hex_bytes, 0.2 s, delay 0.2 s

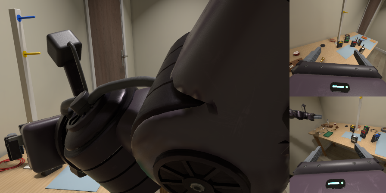R 270 106 705, -86 32 -39, -39 4 92, 110. L -131 115 338, -54 22 81, 83 -6 56, 110. Base. Camera 1145, -1 22 98, 100 6 0

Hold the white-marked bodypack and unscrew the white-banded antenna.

7FF8068038008008000007FF7FE807800800800000996557989
